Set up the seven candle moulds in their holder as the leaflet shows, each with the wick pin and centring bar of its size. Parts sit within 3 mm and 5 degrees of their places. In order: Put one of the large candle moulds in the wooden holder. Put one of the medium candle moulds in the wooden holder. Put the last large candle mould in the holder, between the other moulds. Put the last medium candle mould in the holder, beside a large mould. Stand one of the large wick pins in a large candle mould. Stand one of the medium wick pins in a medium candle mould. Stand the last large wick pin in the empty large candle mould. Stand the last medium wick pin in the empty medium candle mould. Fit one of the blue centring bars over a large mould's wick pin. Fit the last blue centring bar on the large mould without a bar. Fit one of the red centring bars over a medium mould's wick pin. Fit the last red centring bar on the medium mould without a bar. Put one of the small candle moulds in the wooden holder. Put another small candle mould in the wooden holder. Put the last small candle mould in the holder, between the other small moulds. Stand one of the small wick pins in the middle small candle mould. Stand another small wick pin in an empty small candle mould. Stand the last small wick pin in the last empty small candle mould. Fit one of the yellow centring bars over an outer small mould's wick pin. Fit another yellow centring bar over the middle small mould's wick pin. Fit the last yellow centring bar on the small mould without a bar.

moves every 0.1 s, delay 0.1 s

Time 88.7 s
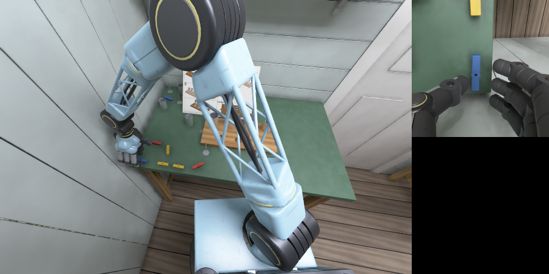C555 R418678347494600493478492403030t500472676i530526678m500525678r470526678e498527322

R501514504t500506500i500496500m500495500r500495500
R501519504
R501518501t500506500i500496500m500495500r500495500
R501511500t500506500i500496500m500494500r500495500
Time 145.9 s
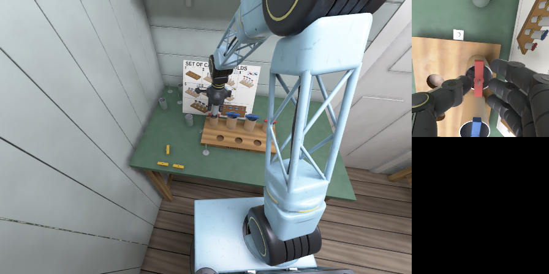C555 R513661405496600506511494599023t500476676i530522678m500522678r470522678e537513319

R500491500
R499483500
R491485501500499500500
R480495502500498499500
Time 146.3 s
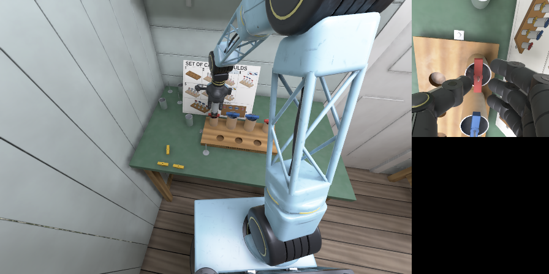C555 R512656405496600506511494599023t500476676i530522678m500522678r470522678e537512317

R467504504500496499500
R458507506501494499500t500498500i500502500m500502500r500502500
R453509506501493498500t500495500i500505500m500506500r500505500
R452510506501493498500t500491500i500509500m500509500r500509500
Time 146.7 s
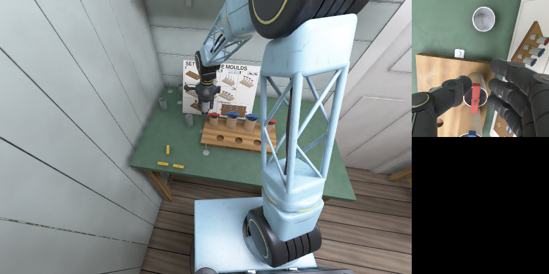C555 R495658407498600506503494600026t500474676i530524678m500524678r470524678e530515321

R454512505501493499500t500489500i500511500m500511500r500511500
R459514504502494499500t500488500i500512500m500512500r500512500
R471516503501496499500t500491500
R483516502501497500500t500494500
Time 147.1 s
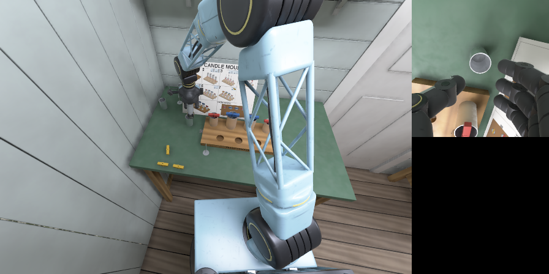C555 R479663409500600508495492600048t500464676i530535678m500535678r470535678e522519325

R495511501
hold
hold
hold
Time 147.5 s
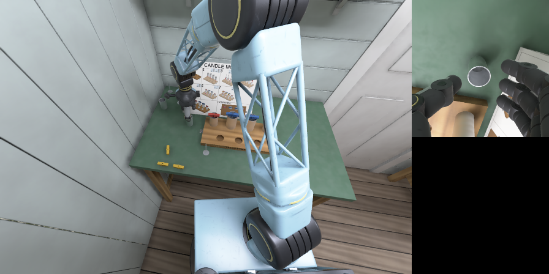C555 R477667409499600508493492599055t500460676i530538678m500538678r470538678e520522328

hold
hold
R500507501t500501500i500499500
R500514501t500504500i500497500m500498500r500498500
R500520501t500501500i500498500m500499500
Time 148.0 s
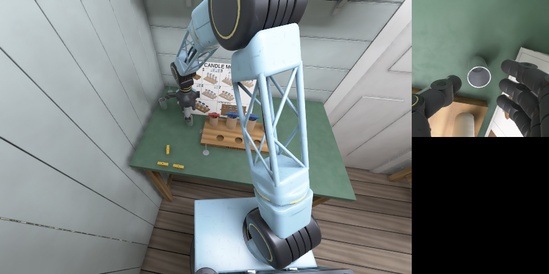C555 R477670409499600508493492599055t500460676i530537678m500538678r470538678e519523329

R500521500t500502500
R500519500t500506499i500496499m500496500r500496499
R500514500t500503500i500496500m500497500r500497500
R500507500t500506500i500493500m500494500r500494500
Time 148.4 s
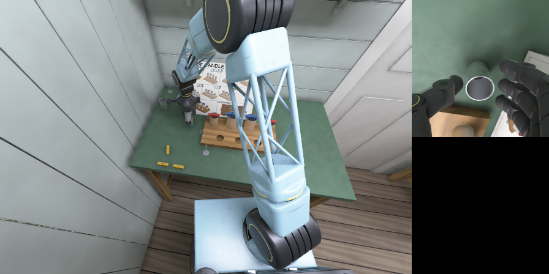C555 R477678410499600508493492599047t500465675i530534678m500535678r470535678e517526333

Rt500507500i500491500m500492500r500492500
Rt500504500i500495500m500490500r500490500
Rt500505500i500495500m500495500r500495500
Rt500499500i500496500m500501500r500496500
